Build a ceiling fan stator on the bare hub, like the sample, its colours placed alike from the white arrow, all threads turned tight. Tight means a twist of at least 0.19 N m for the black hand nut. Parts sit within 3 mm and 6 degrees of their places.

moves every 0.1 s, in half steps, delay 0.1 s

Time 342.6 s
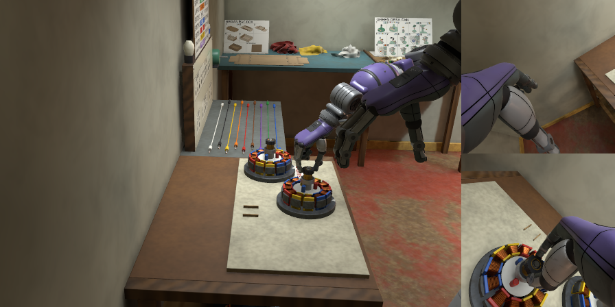C524 R555640550499600500403499474016t514525624i515568625m506544573r490541565e643573592 L556569408500600500600500500096t515512623i521394624m504394625r487393622e620555353

Rm500500497r500500497
Rm500500497r500500497
Rt507528490m500500497
Rt509528490m500500497r500501497
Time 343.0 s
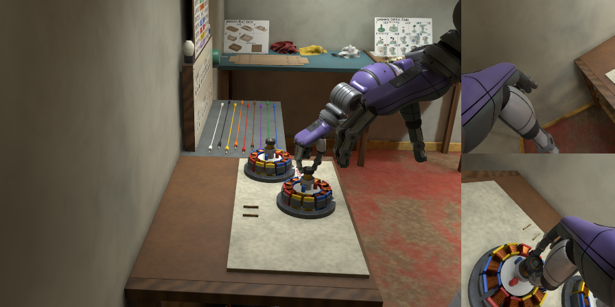C524 R555640550499600500403499474014t511527624i521567626m506544570r490541562e643573592 L556569409500600500600500500096t515512623i521394624m504394625r487393622e620555353

hold
Rt511528490m500500497r500501497
R501500496500502500500
R502500494500512500500t512529490i499471488m500500497r500501498
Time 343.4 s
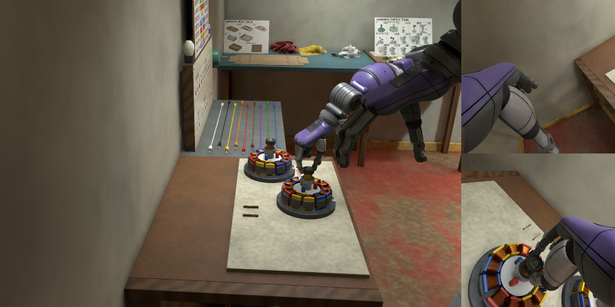C524 R555640550499600500403499474013t511527624i521567626m506544566r490542558e643573592 L556569409500600500600500500096t515512623i521394624m504394625r487393622e620555353

R502500494498520499500e497504497
R499500496498526499500t512529489i502472489m500501499r500501499
R499500496500528500500i505473490
R500500494500526500500
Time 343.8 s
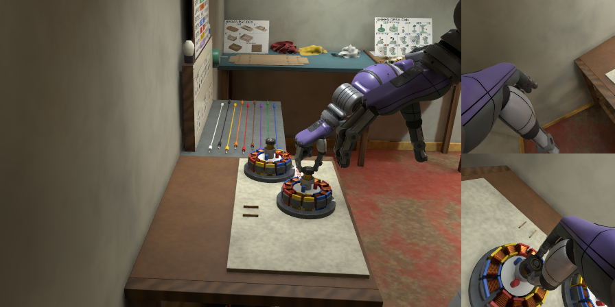C524 R555640550499600500401499487014t514526624i517567625m506544563r490543556e643574591 L556569408500600500600500500096t515512623i521394624m504394625r487393622e620555353

R502500490498526499500i498471488
R500500494498526499500i501472489
R500500494500526500500i505474490
R500500494500520500500
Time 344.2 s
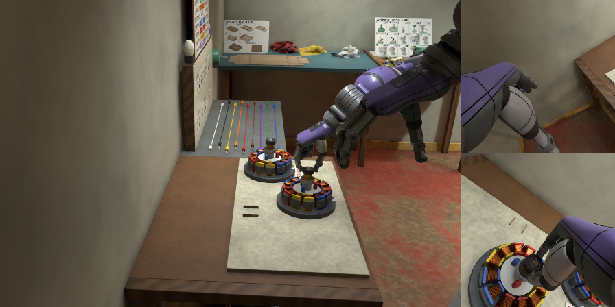C524 R555640551499600500400499507014t513526624i515567625m506545563r490543556e642577590 L556569408500600500600500500096t515512623i521394624m504394625r487393622e620555353

R498500493499514502500
R498500493499510502500
R498500493498510499500
R498500493498510499500t513530489i503473490
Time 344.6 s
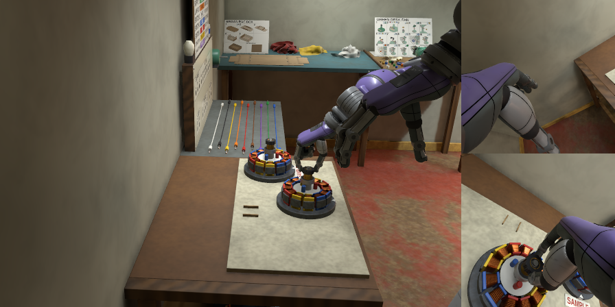C524 R556640551499600500402499518014t513526624i517567625m506545563r490543556e642579589 L556569409500600500600500500096t515512623i521394624m504394625r487393622e620555353

R498500493500510500500
R498500493500510500500
R497500490498510499500t513530489i499471488
R497500490497508501500
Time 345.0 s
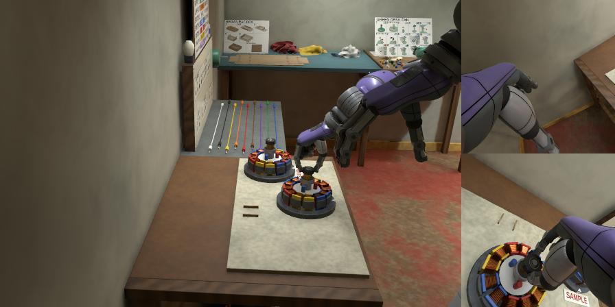C524 R556640551499600501403499525014t514526624i522567625m506545563r490543556e641581588 L556569409500600500600500500096t515512623i521394624m504394625r487393622e620555353

R497500490497508501500
R497500490500508500500
R497500490500510500500
R497500490498516499500t512530488
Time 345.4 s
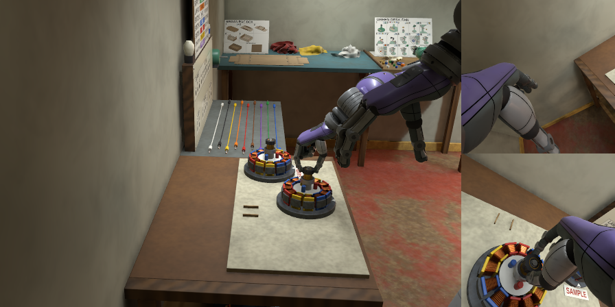C524 R556640551499600500405499531015t516526624i523566625m506545563r490543556e640582588 L556569409500600500600500500096t515512623i521394624m504394625r487393622e620555353

R497500490497522501500
R497500490499526502500t513530488i497471487
R496500492500528500500e482520485
R498500495498528499500
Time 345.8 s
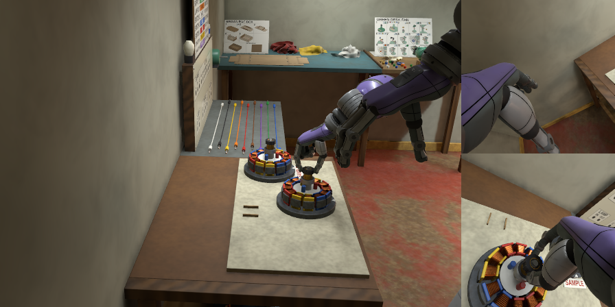C524 R556640550499600500411499545015t516525624i522567625m506545563r490543556e639586585 L556569409500600500600500500096t515512623i521394624m504394625r487393622e620555353

R499500497500526500500t514531488i502473490
R500500500500494500500i503475491
hold
Rt501527490i503474490
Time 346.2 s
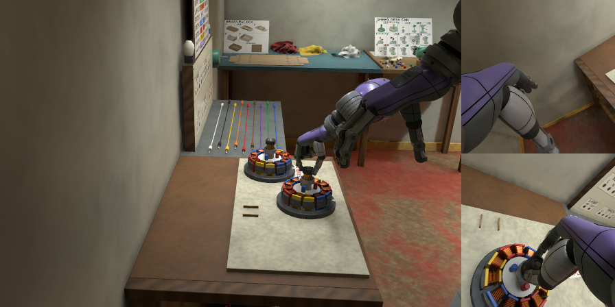C524 R555640550499600500415499553013t526528624i517566625m506545563r490543556e637588584 L556569408500600500600500500096t515512623i521394624m504394625r487393622e620555353

Rt496523492i503473490
Rt490516495i503473489
hold
R506500506501510498500t490516494
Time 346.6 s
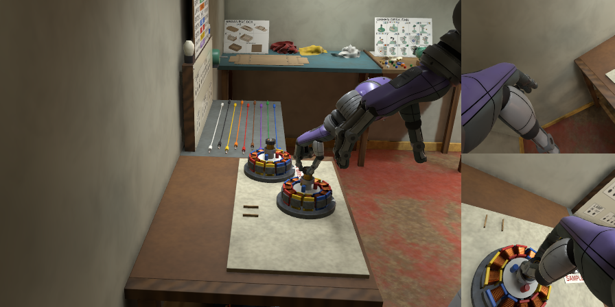C524 R555640549498600499414499550005t531535622i515565625m506545563r490543556e637587584 L556569408500600500600500500096t515512623i521394624m504394625r487393622e620555353

R506500506503516499500
R506500506503518499500t489517494
R506500506501518498500
R506500506501518498500t488518494
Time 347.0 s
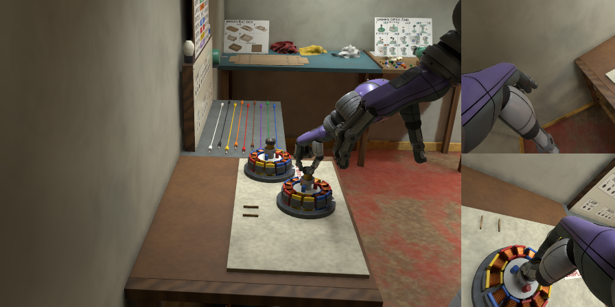C524 R555640549499600500418499558006t529534622i515565625m506545563r490543556e636589582 L556569408500600500600500500096t515512623i521394624m504394625r487393622e620555353

R508500507503518499500
R507500509503518499500t489518493i505472488
R507502509501518498500
R509502510501520498500t489520492
